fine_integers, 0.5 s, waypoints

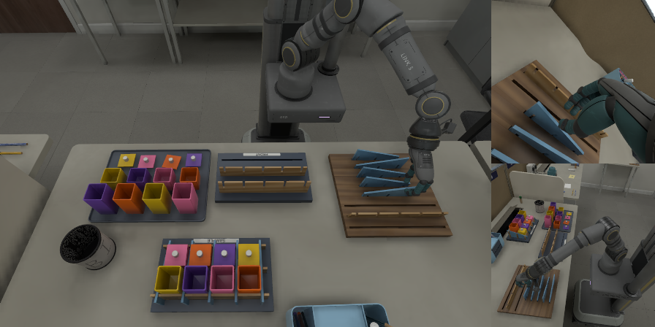R 536 250 89, 0 0 -100, 100 -4 0, 16, tips 13 25 104, 20 54 105, 5 54 105. Base. Camera 866 -182 694, -55 -1 -83, 0 100 -1
53634,24977,8852,22666,21730,17,1617,1294,2490,10416,1997,5377,10503,489,5356,10512,0,0,0

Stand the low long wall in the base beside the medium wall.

59565,21034,6813,22257,22141,10,1643,1231,2451,10366,1988,5410,10489,486,5348,10515,11,13,-2
